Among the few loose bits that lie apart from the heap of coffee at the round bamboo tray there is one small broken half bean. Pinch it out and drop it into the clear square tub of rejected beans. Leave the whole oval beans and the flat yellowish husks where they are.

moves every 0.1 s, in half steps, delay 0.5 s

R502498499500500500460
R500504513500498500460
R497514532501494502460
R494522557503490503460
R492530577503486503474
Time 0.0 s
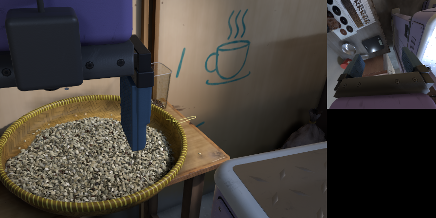C530 R479536300500600501595499532094e545405308

R490536589505484506500
R489538593505484506500
R491536595505484504500
R489538599505484504500
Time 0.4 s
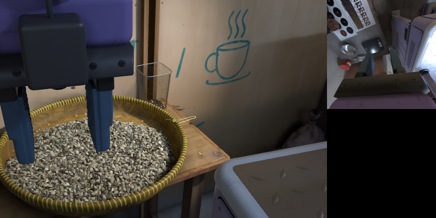C530 R478539307499600502593500536021e543406311

R489538595503484505500
R490540597503484505500
R491538595505484506500
R491536595505484506500
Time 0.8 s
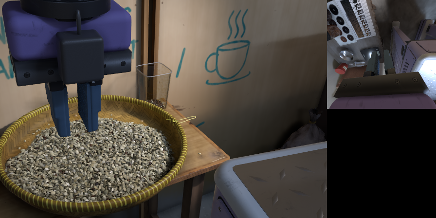C530 R476548327496600504588502547015e536410321

R490538597505484504500
R488538597505484504500
R488538597505484506500
R490538597505484506500
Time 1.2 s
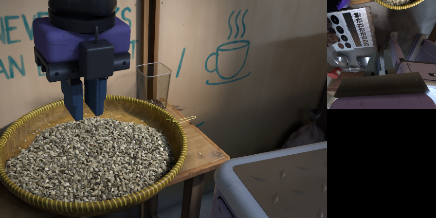C530 R473556348492600506581503558015e529416335

R492538598505484506500
R490536597505484506500
R489536595503484503500
R488538597503484503500
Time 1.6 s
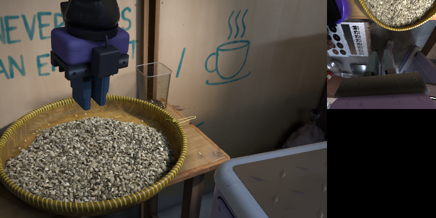C530 R470564367489599507574503567015e525422346

R489536595505484506500
R491536595505484506500
R490538597505484506500
R489538599505484506500
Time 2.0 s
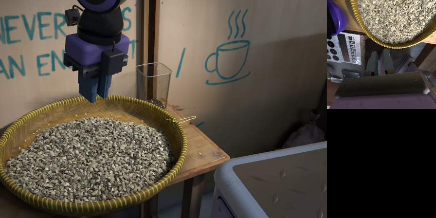C530 R467574392484598508564504577015e523434369

R491536595505484506500
R491536595505484506500
R489536595503484505500
R489538595503484503500
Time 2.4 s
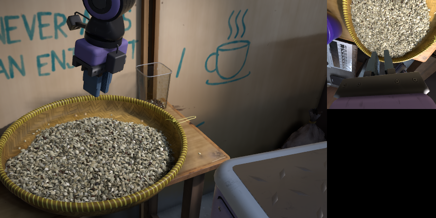C530 R464583413480598508554504584015e526446386

R490540597505484504500
R489540593505484506500
R491542593505484506500
R490544591505484506500
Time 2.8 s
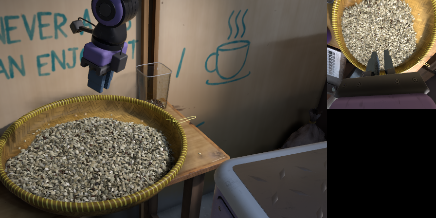C530 R461592434476597508543503590015e532461403

R489548586505484506500
R489550578505484506500
R491548564503488503500
R495546553
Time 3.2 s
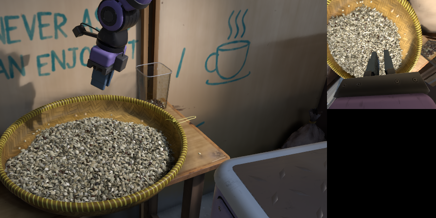C530 R458602455472596507531502595015e538480416

R496536536
R495524524
R496512513
R498506506
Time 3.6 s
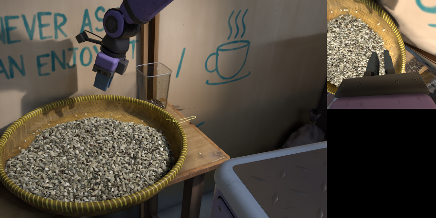C530 R456612471469595506521500598015e542498421

hold
R500498500
hold
hold
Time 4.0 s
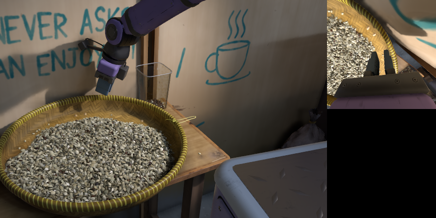C530 R455619479469595506520500598015e541516420

hold
R501496498
hold
R501494496
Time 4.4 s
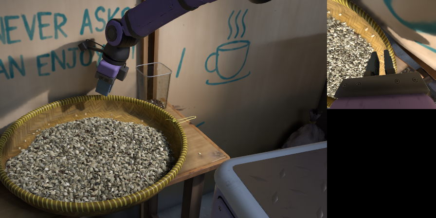C530 R455620480469595506520500598015e540518420

R501494496
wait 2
R502522494500498500500
R505546491500496500500
R506556487500494500500
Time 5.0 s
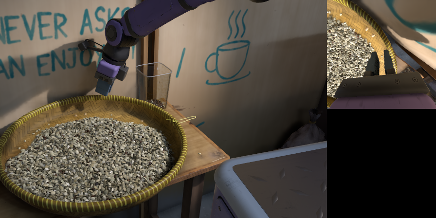C530 R455619480468595507520500598015e540517420

R507548492500494500500
R507538492501494498500
R504526495501494498500
R501512496
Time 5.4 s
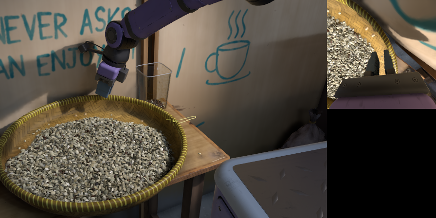C530 R456625479469595506518500598015e540522419

R503506497
R501498498
hold
hold
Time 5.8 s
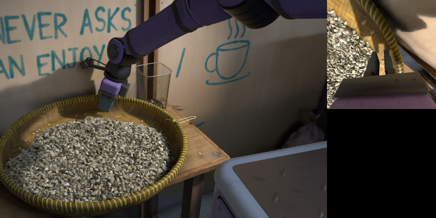C530 R456633477469595504514500599015e539531416

hold
R502498499500498500497
R503502497501498498500
R503504497
R501504498
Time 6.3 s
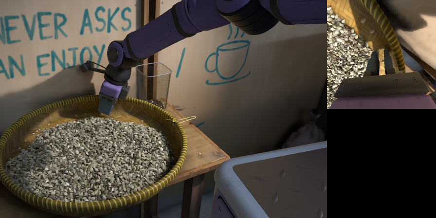C530 R457635477469595504513500599015e539532416

R501504498
R501506496
R501506498
R500506500
R501498498
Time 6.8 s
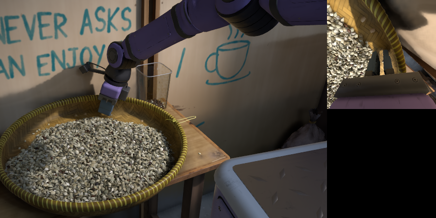C530 R457636477470595504513500599012e538534415

hold
hold
hold
hold
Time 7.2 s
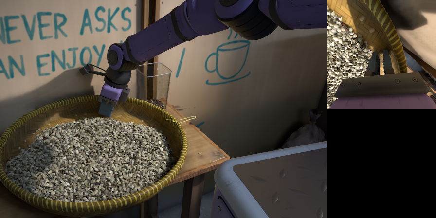C530 R457637477470595504513500599013e538536414

hold
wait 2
R502496499
R505496497
R504498499
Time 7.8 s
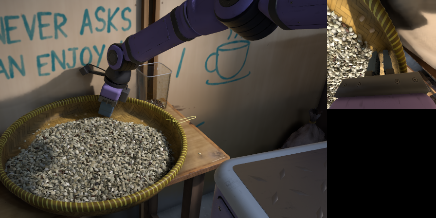C530 R457637477470595504513500599012e538535415

hold
hold
hold
hold
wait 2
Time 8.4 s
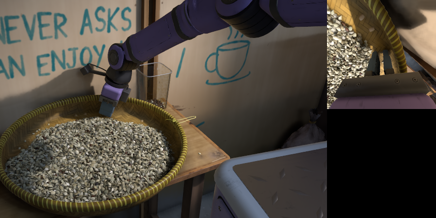C530 R457637477470595504513500599012e539534415

hold
hold
hold
hold
R501500498
R501500498500500500494
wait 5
R501496498
R501492498498500499500
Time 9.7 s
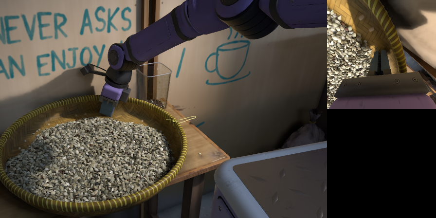C530 R457636477470595504513500599004e539534415

R494490498499500502500
R488490499500500506500
R485492500502500507500
R489494501501500504500
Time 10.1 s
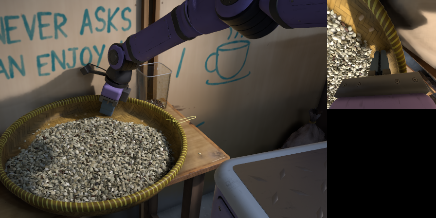C530 R457637477470595504513500599003e539534415

hold
hold
hold
hold
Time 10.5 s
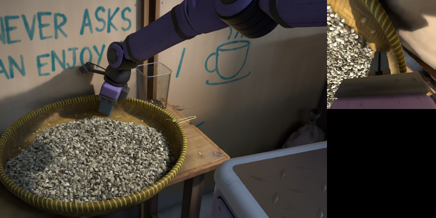C530 R456635477468595504513501599003e538534415

R500500500
R498502501501500502500
R498504499
R502504501501502502500
R505504497501504498500
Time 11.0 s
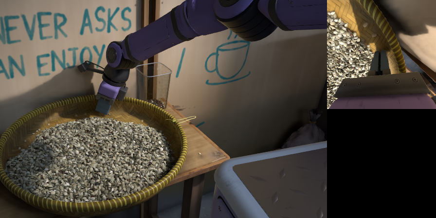C530 R454635477467594504512501599003e538535414

R509500497498504493500
R512500493497506489500
R516500494498508487500
R519500493498508487500
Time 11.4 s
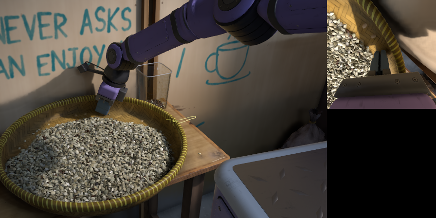C530 R454636477465594504513500599003e538537414

R519500493498508487500
R519500493498510487500
R518500495498510487500
R518500495497508489500
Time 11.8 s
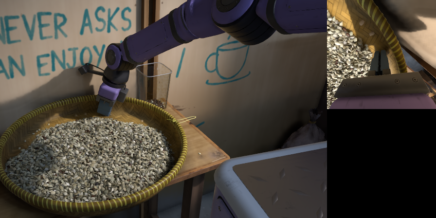C530 R456637477473596504517500598003e536536413

R514500496497508491500
R509500497
R507498496499502496500
R503492497
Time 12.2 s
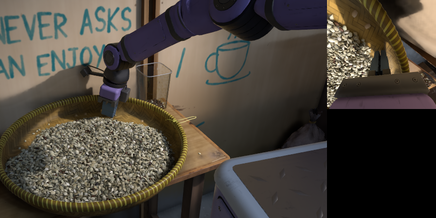C530 R460637476483598504524500597003e535535412

R501486498499500498512
R509486497498500493500
R521490492496500486500
R529492488496500484500
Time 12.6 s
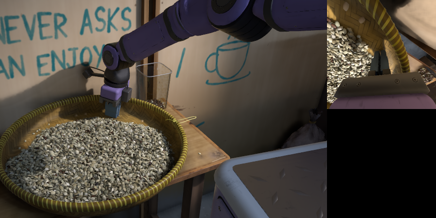C530 R463637475488599503528500596003e534535412

R530494490496500486500
R523496492
R516498494
hold
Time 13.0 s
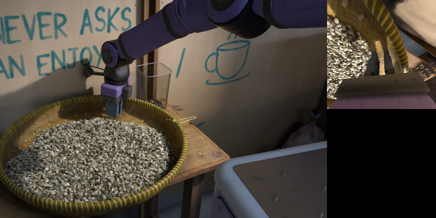C530 R464636475492600502528500596015e534534412

R502498499
hold
hold
hold
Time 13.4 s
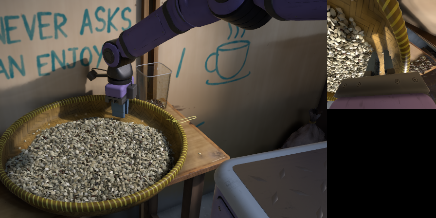C530 R469635473500600500528500596015e534530413

R502498501
R503502503
R503504503
R502504501
R500504500
R501508498
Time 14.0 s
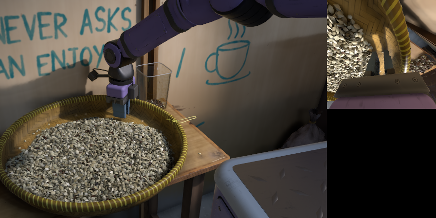C530 R470635473500600500528500596015e535529414

R501508498
R500506500
R501498498500500500486
hold
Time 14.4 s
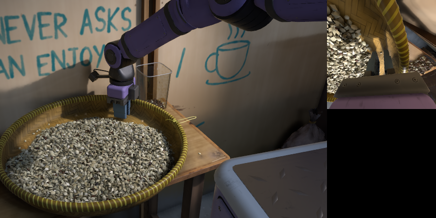C530 R470637474500600500528500596015e535532413

hold
hold
hold
hold
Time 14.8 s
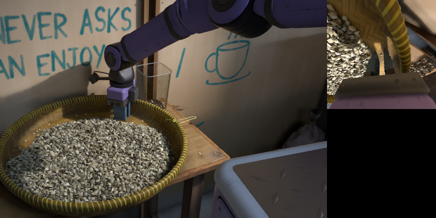C530 R470638474500600500528500596014e534534412

R502484499500500500507
R502468499
R502446501
R502432499500500500507
R506414502
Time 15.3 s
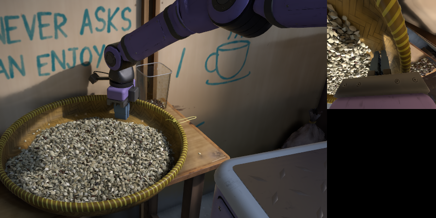C530 R470638474500600499528501596004e535534412

R509404505
R516400511
R521406514500500500500
R536420525
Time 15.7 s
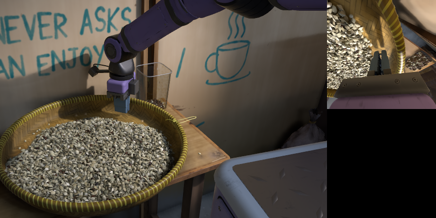C530 R470628474500600500528500596005e536520416

R553438541
R562466550
R562492550
R555504546
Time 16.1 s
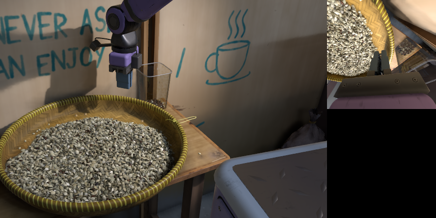C530 R473607477500600500528500596005e540499420

R545504538502500501500
R534504527
R523502515
R514500508
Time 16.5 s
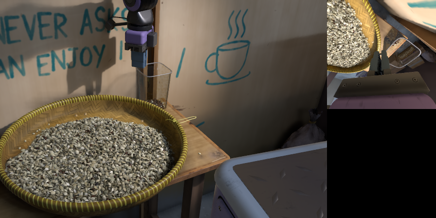C530 R484600485500600500528500596005e546493424

R509498505
R502498501
hold
hold
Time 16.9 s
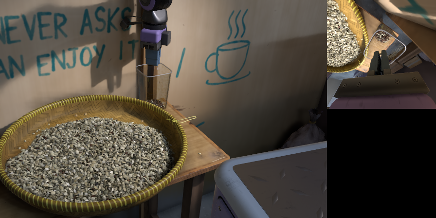C530 R493601493500600500528500596005e553495427

hold
hold
hold
hold
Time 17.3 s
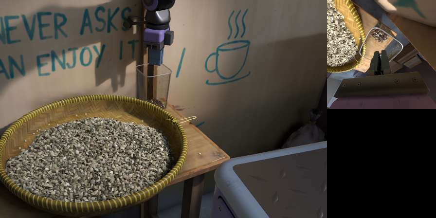C530 R494601494500600500528500596005e553496428

R499496498
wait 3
R501516498
R499538498
R499556498
R500560500
R500556500
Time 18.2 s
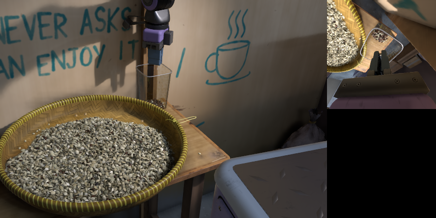C530 R494601494500600500528500596005e553496428

R501544498
R501528498
R501512498
hold
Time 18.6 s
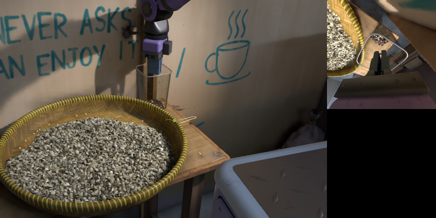C530 R494612494500600500528500596005e551506427

R501498498500500500510
hold
R501498498
hold
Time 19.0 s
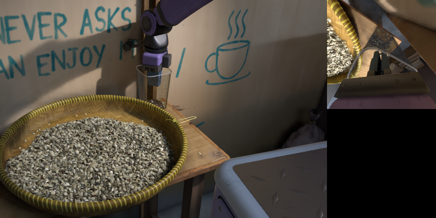C530 R494619494500600500528500596005e551513426

hold
hold
hold
hold
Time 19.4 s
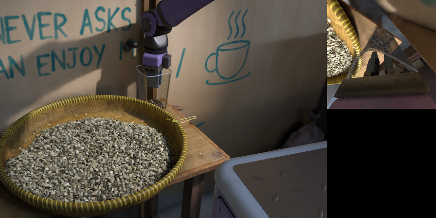C530 R494619494500600500528500596015e550513426

hold
hold
hold
hold
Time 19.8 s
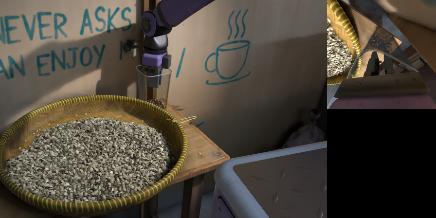C530 R494620494500600500528500596015e550513426

R502498501
hold
hold
hold
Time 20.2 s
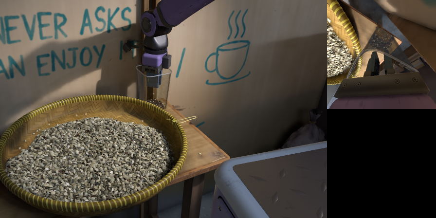C530 R494620494500600500528500596015e550513426

hold
hold
hold
hold
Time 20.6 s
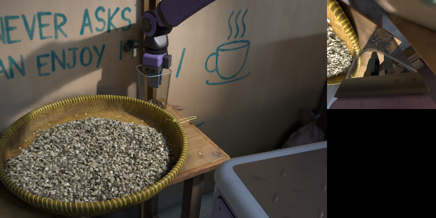C530 R494620494500600500528500596015e551513426

hold
hold
hold
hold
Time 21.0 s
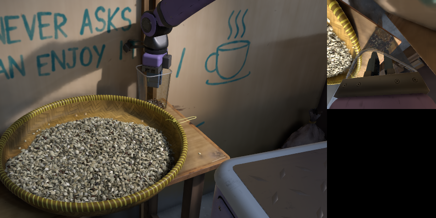C530 R494620494500600500528500596015e550513426

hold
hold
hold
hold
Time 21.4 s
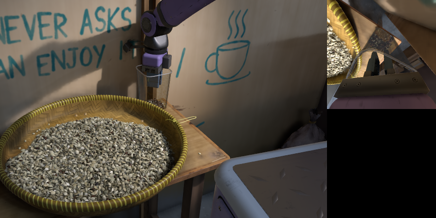C530 R494620494500600500528500596015e550513426

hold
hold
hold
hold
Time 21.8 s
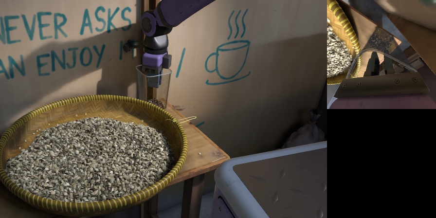C530 R494620494500600500528500596015e550513426

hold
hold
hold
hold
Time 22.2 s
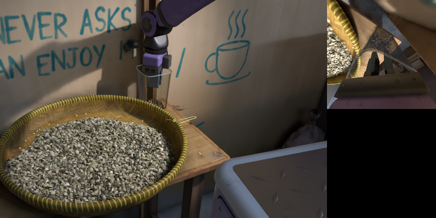C530 R494620494500600500528500596015e550513426

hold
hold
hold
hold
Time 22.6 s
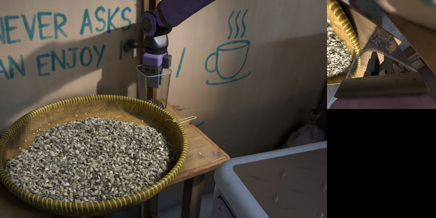C530 R494620494500600500528500596015e550513426

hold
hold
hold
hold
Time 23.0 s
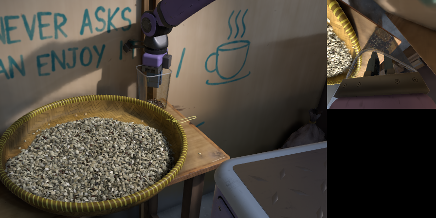C530 R494620494500600500528500596015e550513426

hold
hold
R501470498
R501442496500500500523e514448508
